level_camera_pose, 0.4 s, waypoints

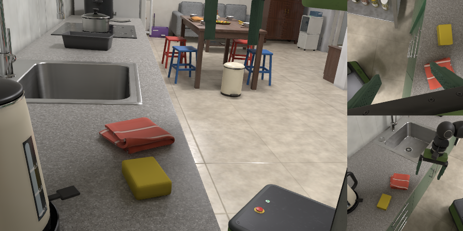R 132 106 764, -1 97 -23, -86 -13 -50, 110. Camera 1261, 2 36 93, 100 -6 0
R533527441499597477414487450110

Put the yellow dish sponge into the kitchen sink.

R504521410494589455401488489110
